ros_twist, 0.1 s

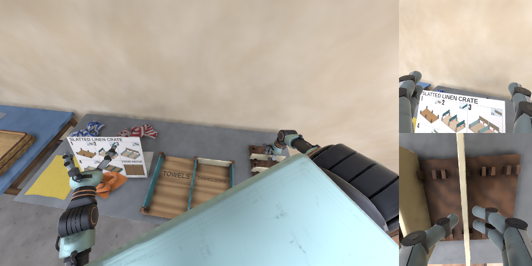R 274 -619 81, 0 0 -100, 86 -51 0, 20, tips 0 -19 146, 12 18 147, -12 19 147. L 509 249 434, 99 -11 -5, -11 -98 -17, 126, tips 0 75 145, 12 -74 147, -12 -74 147. Base. Head -25 55. Camera 116 -31 903, 52 -24 -82, -42 -91 0

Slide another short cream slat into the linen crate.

right_twist: {linear: {x: -0.004, y: 0.002, z: -0.029}, angular: {x: 0.00, y: 0.00, z: 0.00}}
right_gripper: {position: 0.020}
right_thumb: {thumb_x: 0.000, thumb_y: 0.000, thumb_z: 0.000}
right_index: {index_x: 0.000, index_y: 0.000, index_z: 0.000}
right_middle: {middle_x: 0.000, middle_y: 0.000, middle_z: 0.000}
left_twist: {linear: {x: 0.000, y: 0.000, z: 0.000}, angular: {x: 0.00, y: 0.00, z: 0.00}}
left_gripper: {position: 0.126}
left_thumb: {thumb_x: 0.000, thumb_y: 0.000, thumb_z: 0.000}
left_index: {index_x: 0.000, index_y: 0.000, index_z: 0.000}
left_middle: {middle_x: 0.000, middle_y: 0.000, middle_z: 0.000}
cmd_vel: {linear: {x: 0.000, y: 0.000}, angular: {z: 0.00}}
head: {pan: 0.00, tilt: 0.00}
